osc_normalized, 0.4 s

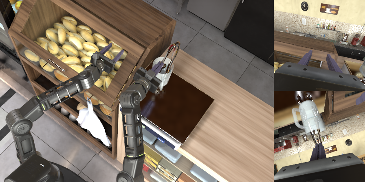R 703 -56 676, 96 7 -26, -4 99 11, 2. L 715 205 548, 97 10 -24, 9 -99 -6, 58. Camera -39 -377 1924, 41 23 -88, 60 -80 7

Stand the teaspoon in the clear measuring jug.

[0.154, 0.010, -0.277, -0.009, 0.232, -0.001, 0.94, -0.002, 0.001, -0.001, 0.000, 0.000, 0.000, -0.06]
